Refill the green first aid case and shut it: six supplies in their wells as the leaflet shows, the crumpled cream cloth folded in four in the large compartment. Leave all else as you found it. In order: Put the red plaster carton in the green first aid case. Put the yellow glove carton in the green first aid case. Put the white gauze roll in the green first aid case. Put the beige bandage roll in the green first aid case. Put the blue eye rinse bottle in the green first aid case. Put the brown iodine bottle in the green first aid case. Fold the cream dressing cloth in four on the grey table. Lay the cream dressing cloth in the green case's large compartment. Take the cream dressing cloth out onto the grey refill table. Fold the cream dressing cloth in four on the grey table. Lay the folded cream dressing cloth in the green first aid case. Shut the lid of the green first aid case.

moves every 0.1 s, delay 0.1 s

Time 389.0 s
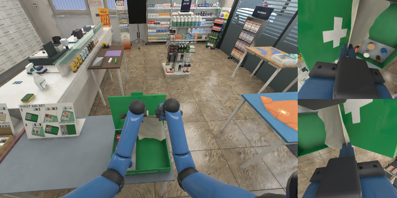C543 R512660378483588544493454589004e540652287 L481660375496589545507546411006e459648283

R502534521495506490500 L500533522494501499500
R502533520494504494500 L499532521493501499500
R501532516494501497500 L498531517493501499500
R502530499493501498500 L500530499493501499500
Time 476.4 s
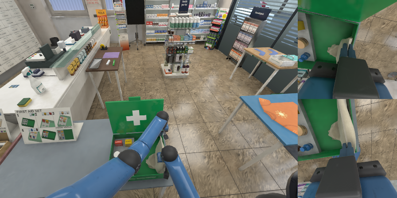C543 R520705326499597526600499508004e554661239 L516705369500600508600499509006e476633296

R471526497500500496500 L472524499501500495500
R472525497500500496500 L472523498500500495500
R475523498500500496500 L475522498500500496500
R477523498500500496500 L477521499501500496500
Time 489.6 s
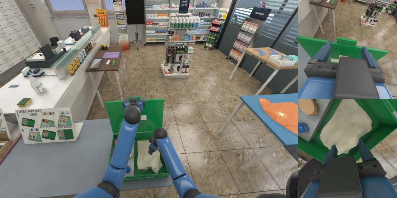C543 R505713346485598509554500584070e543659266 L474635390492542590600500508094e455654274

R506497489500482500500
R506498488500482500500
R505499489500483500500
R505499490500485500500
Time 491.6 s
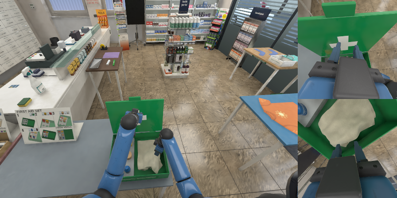C543 R512712342485599504547503588042e545660264 L477656378506566575598512482042e452657267

R505500507498517499500 L505532480487511506500
R504501507498518499500 L505532480487511506500
R504501507499518500500 L504532480487511506500
R505500507499517500500 L503532480487511506500
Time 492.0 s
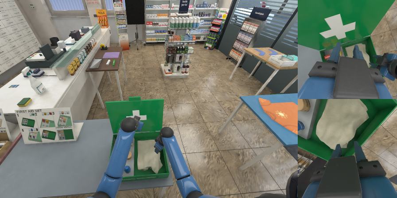C543 R514712345487599506569505572042e545660266 L479671369510580559592515463042e451657265

R505500507498517499500 L503532480487511506500
R505500507498518499500 L504532479487511506500
R505500507499518500500 L504532479487511506500
R505501507499517500500 L503532479487511506500
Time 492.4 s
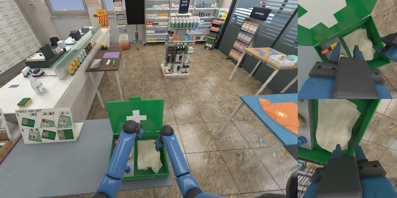C543 R516712349489599506586506551042e544659268 L481685360511591540582514445042e451658264

R505501507498517500500 L502531479487511506500
R504500507498518499500 L502531479487511506500
R504500507499518499500 L503530480488511506500
R504500507499517500500 L503529480488510506500
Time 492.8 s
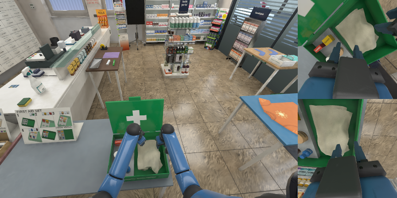C543 R518713352492599507596506526042e544659271 L482699351507598520571509430042e452657265

R505500507498517500500 L502527481488509505500
R505500507498518499500 L501522485491508504500
R505500506499518499500 L501515489494506503500
R505500506499517500500 L501507494497503502500
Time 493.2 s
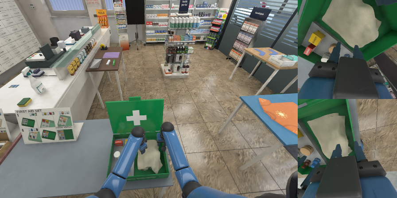C543 R520713355494600506600506499042e543658274 L483711343501600503559502419042e453657267

R504500507498517500500
R504500507498518500500
R505501506498518499500
R505500507499517499500
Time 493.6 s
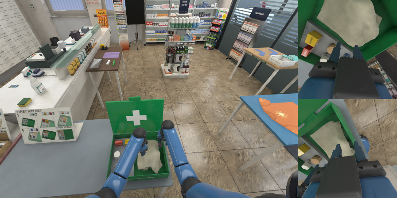C543 R522713358496600505596505472042e543657277 L483713341500600500557500418042e454656267

R504500507499517500500
R504500506499517500500
R505500506498518499500
R505500507498518499500
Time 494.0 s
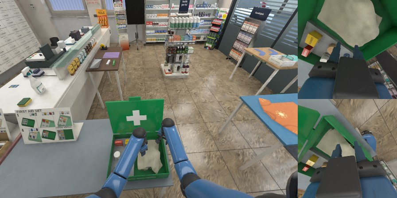C543 R524713361498600504585504448042e543655281 L483713341500600500557500418042e454656267

R504501507499517500500
R504500506499516500500
R504500505499514500500
R503500504499512500500
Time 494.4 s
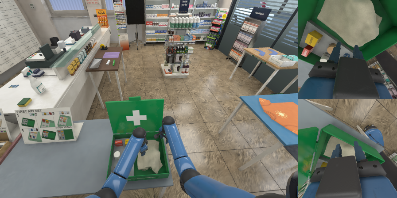C543 R526714364499600501568501427042e542654284 L483713341500600500557500418042e454656267

R502500503499510499500
hold
R500500500500501500500
R500500500
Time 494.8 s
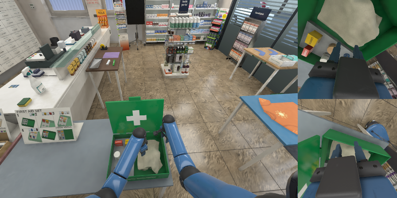C543 R527714365500600500557500418042e542653287 L483713341500600500557501418042e454656267

hold
B500500501
B497496506
B492488516
B486478527
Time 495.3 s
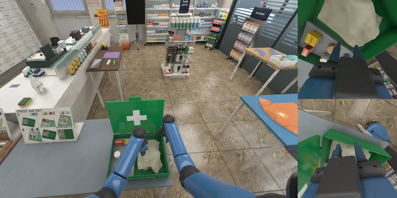C543 R527714365500600500557500418042e543653286 L483713341500600500557500418042e454656267

B482471537
B479465544
B477462548
B476461549
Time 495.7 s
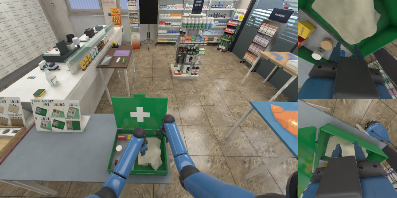C543 R527714365500600500557500418042e543653287 L483713342500600500557500418042e454656267

B477463548
B480466544
B483471538
B487478528
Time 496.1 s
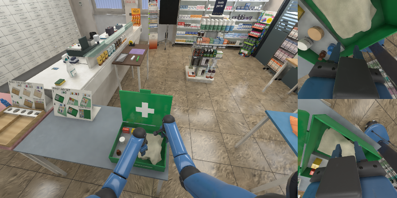C543 R527714366500600500557500418042e542653287 L483713342500600501557501418042e453657268

B491487517
B497495507
B499496505
B499490510
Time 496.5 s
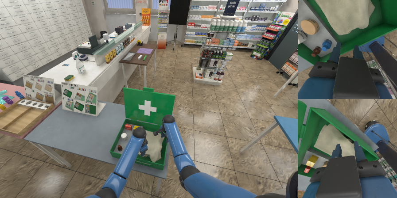C543 R527714366500600501557501418042e541653287 L483713342499600501557501418042e452657268

B499482517
B499475523
B497469529
B497463535
